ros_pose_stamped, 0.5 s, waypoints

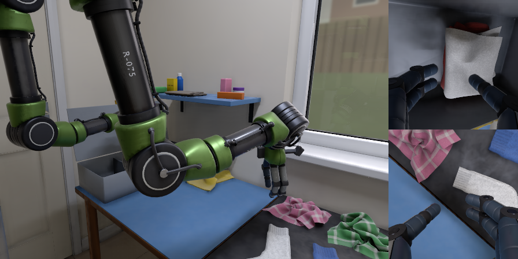R 536 -330 142, 10 -1 -99, -68 -73 -6, 36, tips 0 -27 146, 12 26 147, -12 26 147. L 570 283 97, 34 0 -94, 94 -9 34, 45, tips 0 31 146, 12 -30 147, -12 -31 147. Base. Camera -126 -588 467, 74 64 -22, 65 -76 1
right_pose: {position: {x: 0.5359, y: -0.3295, z: 0.1418}, orientation: {x: -0.929, y: 0.367, z: -0.048, w: 0.016}}
right_gripper: {position: 0.0363}
right_thumb: {thumb_x: 0.0000, thumb_y: -0.0272, thumb_z: 0.1458}
right_index: {index_x: 0.0115, index_y: 0.0264, index_z: 0.1466}
right_middle: {middle_x: -0.0115, middle_y: 0.0261, middle_z: 0.1469}
left_pose: {position: {x: 0.5699, y: 0.2834, z: 0.0974}, orientation: {x: 0.725, y: 0.666, z: 0.128, w: 0.117}}
left_gripper: {position: 0.0449}
left_thumb: {thumb_x: 0.0000, thumb_y: 0.0315, thumb_z: 0.1458}
left_index: {index_x: 0.0115, index_y: -0.0304, index_z: 0.1468}
left_middle: {middle_x: -0.0115, middle_y: -0.0306, middle_z: 0.1467}
base: {forward: 0.0000, left: 0.0000, turn_left: 0.000}

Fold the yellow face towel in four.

right_pose: {position: {x: 0.5861, y: -0.1309, z: 0.0919}, orientation: {x: -0.943, y: 0.321, z: -0.087, w: 0.026}}
right_gripper: {position: 0.0395}
right_thumb: {thumb_x: 0.0000, thumb_y: -0.0291, thumb_z: 0.1458}
right_index: {index_x: 0.0115, index_y: 0.0285, index_z: 0.1466}
right_middle: {middle_x: -0.0115, middle_y: 0.0279, middle_z: 0.1469}
left_pose: {position: {x: 0.5266, y: 0.2514, z: 0.1745}, orientation: {x: 0.823, y: 0.555, z: 0.103, w: 0.070}}
left_gripper: {position: 0.0425}
left_thumb: {thumb_x: 0.0000, thumb_y: 0.0303, thumb_z: 0.1458}
left_index: {index_x: 0.0115, index_y: -0.0286, index_z: 0.1468}
left_middle: {middle_x: -0.0115, middle_y: -0.0289, middle_z: 0.1467}
base: {forward: -0.0001, left: 0.0000, turn_left: 0.000}
